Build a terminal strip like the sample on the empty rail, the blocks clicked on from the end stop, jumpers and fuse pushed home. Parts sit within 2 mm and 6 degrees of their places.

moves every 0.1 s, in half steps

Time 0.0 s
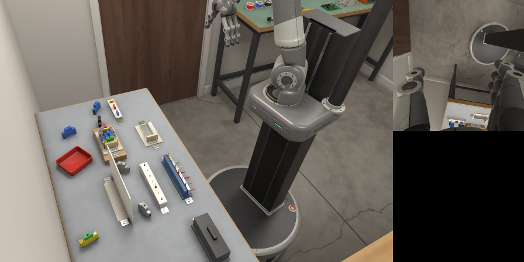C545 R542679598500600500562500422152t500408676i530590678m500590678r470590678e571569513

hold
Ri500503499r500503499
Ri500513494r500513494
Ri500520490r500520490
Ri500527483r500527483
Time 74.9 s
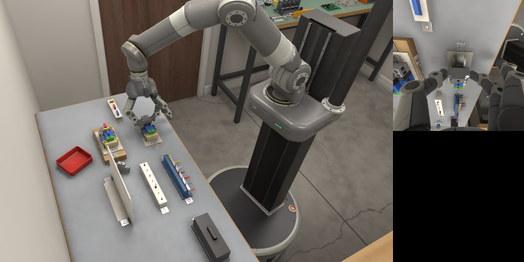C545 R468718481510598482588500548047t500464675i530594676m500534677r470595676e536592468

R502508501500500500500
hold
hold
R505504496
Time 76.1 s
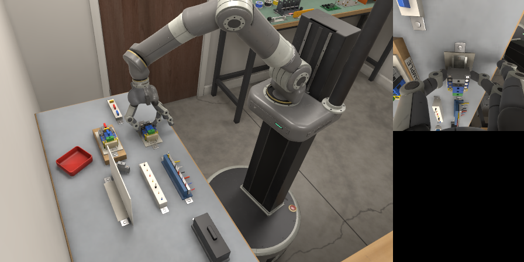C545 R469724479510598483588499547047t500464675i530594676m500534677r470595676e534594466

R500524500
R502514501
R502504501
R502502501
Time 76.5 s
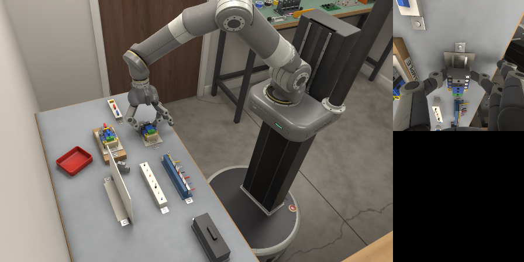C545 R469724479510598483588499548047t500465675i530594676m500534677r470595676e535594466

hold
hold
R500500500t500517496m500474493
R500498500t500501500m500499500
R500498500t500499500m500501500
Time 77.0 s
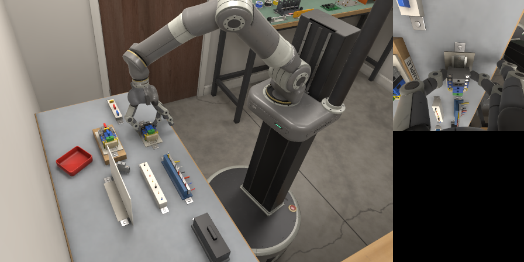C545 R469724479511598483588499548050t500463675i530594676m500536678r470595676e535594466

R500494500t500498500m500502500
R500480500t500497500m500502500
R501462498500498500500t500496500i500509496m500504500r500509496
R503446486503492504500t500495500i500519490m500504500r500517491
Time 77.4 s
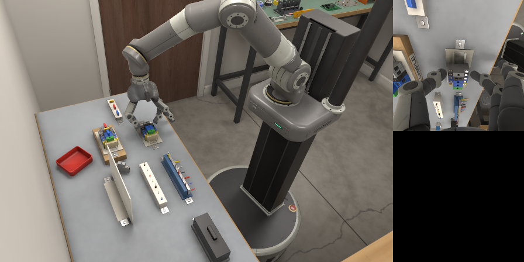C545 R469718479510598483587499549056t500460675i530599674m500539678r470600674e537592466

R503436468510484507500t500503501i500528481m500496501r500528481
R502440436516472513500t500511501m500489501
R498454407522460518500m500488500r500513490
R492480390526450524500t500512500m500487500
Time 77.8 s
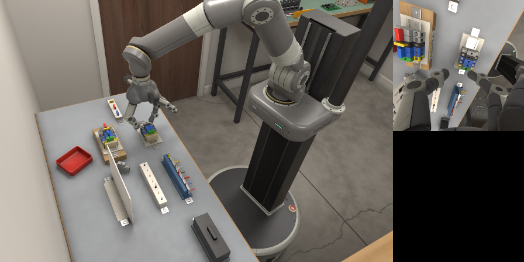C545 R469706463501600498572501569039t500468676i530624657m500530678r470625657e550585460

R483504388525444531500t500503499i500501500m500494498e551498445
R472524393521444533500t500514496i500499502m500479493r500496504e536508449
R465532398516444535500t500505500i500500501m500496500r500499500
R464530400512448533500r500501499
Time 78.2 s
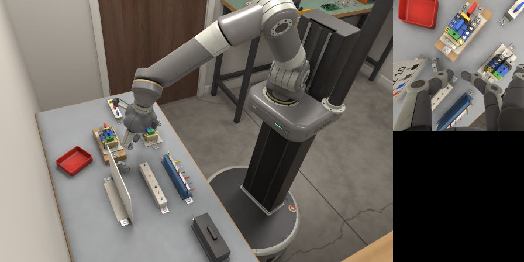C545 R462711440475597507537502593017t500477675i530624658m500517676r470622659e558586448

R469522407508456529500t500504499i500499501m500495499r500500499
R477514432503470520500t500516494i500497503m500476490r500494505
R485508459500484509500t500499501i500502498m500503501r500501499
R492504480498492504500
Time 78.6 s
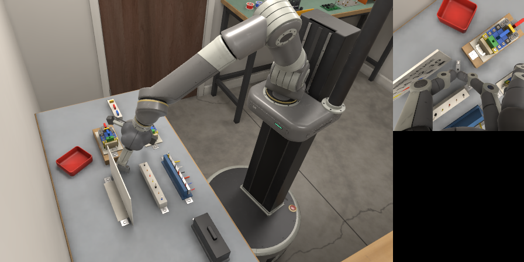C545 R457714426463593504517503598005t500482674i530622659m500511674r470622659e560590442

R498502495
hold
hold
R499524502
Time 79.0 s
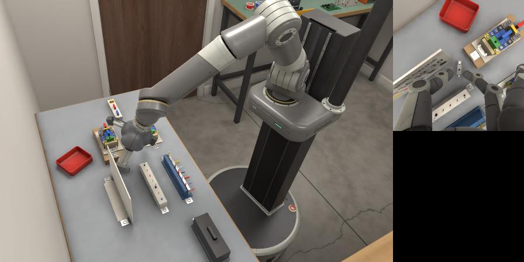C545 R457714426462593503516504599021t500476676i530625657m500521678r470624657e559590442

R499546502
R499544502
R499528502t500504500m500497500
R501514503t500505500m500496501
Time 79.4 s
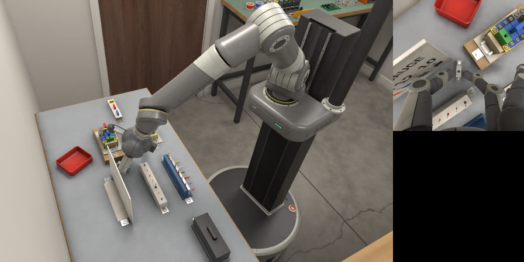C545 R457722427463593503517503599019t500478676i530625657m500520678r470624657e556594440

R500506500t500505500m500496500
Rt500505500m500495500
Rt500505500m500495500
R502500501t500505500m500495500
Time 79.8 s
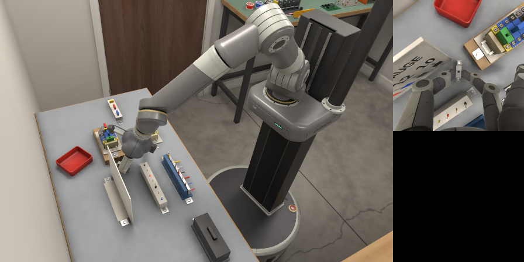C545 R457723426462593503517503599009t500483676i530625657m500515679r470624657e556594440

Rt500505498i500499501m500492497r500500501
R500498500t500516492i500495505m500474487r500495504
R502482501t500527485i500493506m500459474r500493506
R503462508500496500500t500530483i500492506m500455470r500492506
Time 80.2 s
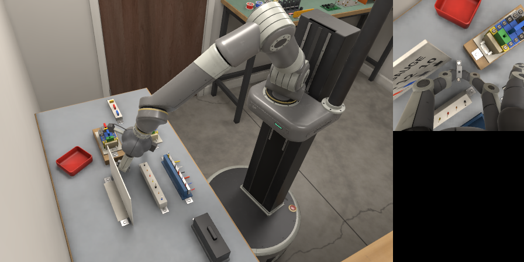C545 R457720427463593503516503599005t500486675i530618663m500514678r470619661e556593440

R508442533500480500500i500491507m500455470r500492506
R509432556500464500500i500494504r500492506
R506442566500456500500i500497502r500492505
R503460564501454498500r500492505e493458596
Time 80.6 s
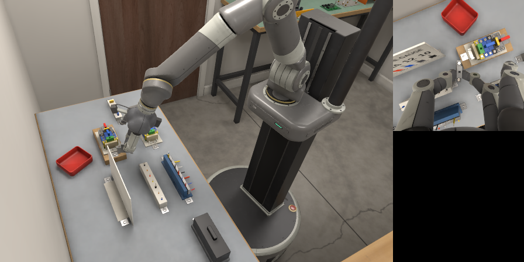C545 R459708438463592493489503599004t500486674i530606672m500514677r470609668e558581458

R500470561501454498500i500502499r500492505e494470582
R498474560500454500500r500492505e494478573
R495480563500452500500t500528485r500492505e488486568
R493490562502452501500r500491504
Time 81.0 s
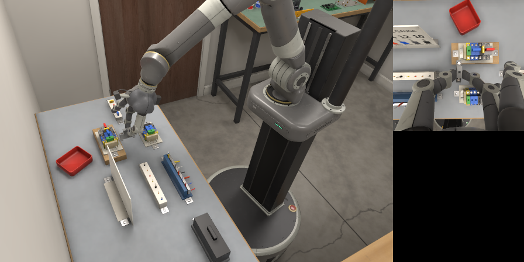C545 R458703452467593481454502589004t500486674i530608670m500514677r470600674e557576474

R490494562504452502500
R490498567505450503500
R487508572504446505500
R486516576504444505500
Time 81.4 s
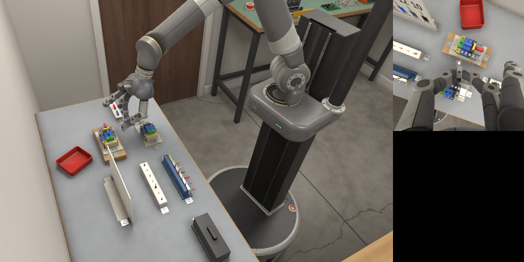C545 R456704466474593473424497565004t500486674i530608670m500514677r470595676e551576488

R482528578504440505500
R479542579503436504500
R478552577501436503500
R482558565501442503500
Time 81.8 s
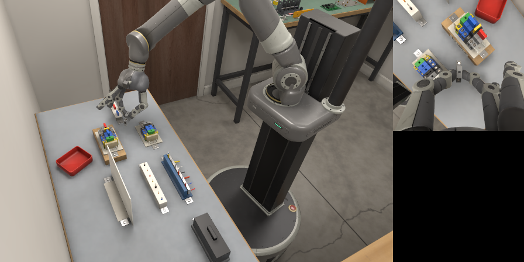C545 R452713483486593465403494522004t500486674i530608670m500514677r470595676e539584502

R488560545499454502500
R493552521499476502500
R498536508
R500516500502500501500
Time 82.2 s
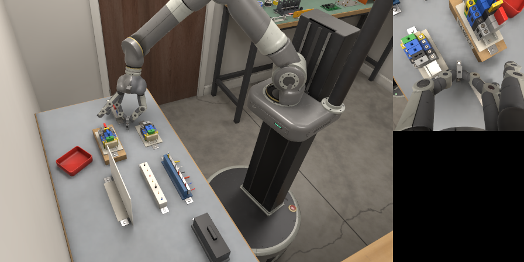C545 R451723488492592462400494506004t500486674i530608670m500514677r470595676e531593509

R501504498
hold
hold
R502500501500498500500t500521489m500464479
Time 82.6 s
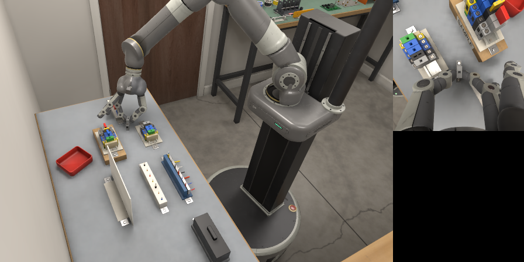C545 R451723488492593463400493506004t500486674i530608670m500514677r470595676e530593509

Rt500507497m500486495
R500498500t500499500m500501500
Rt500498500m500502500
Rt500497500m500503500
